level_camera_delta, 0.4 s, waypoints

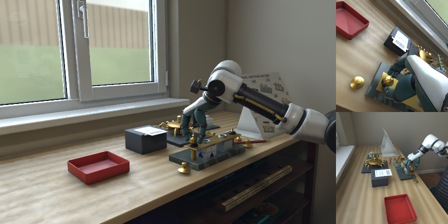R 78 227 800, -1 100 -1, -65 0 76, 30, tips 15 24 124, 24 69 125, 6 70 125, -10 41 64, -22 40 57. Base. Camera 317, 0 18 98, 100 2 0

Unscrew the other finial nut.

R499500499501598499491t500504501i500496501m500497501r500499503l500499502 B500500500
